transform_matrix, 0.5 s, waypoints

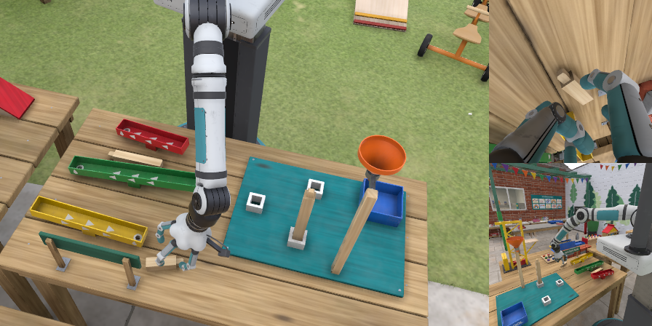R 671 280 73, 19 -28 -94, 51 -79 34, 76, tips 0 28 100, 32 -11 147, 33 45 146, -33 44 147, -33 -10 147. Base. Camera 1148 638 1193, -58 -24 -78, -45 89 6
matrix: 0.839 0.510 0.190 0.671 0.545 -0.791 -0.278 0.280 0.009 0.337 -0.942 0.073; gripper: 0.076; thumb: 0.000 0.028 0.100; index: 0.032 -0.011 0.147; middle: 0.033 0.045 0.146; ring: -0.033 0.044 0.147; little: -0.033 -0.010 0.147
base: 0.000 0.000 0.000

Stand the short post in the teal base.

matrix: 0.836 0.515 0.189 0.672 0.549 -0.787 -0.281 0.279 0.003 0.339 -0.941 0.021; index: 0.033 -0.011 0.147; ring: -0.033 0.045 0.147; little: -0.032 -0.010 0.147
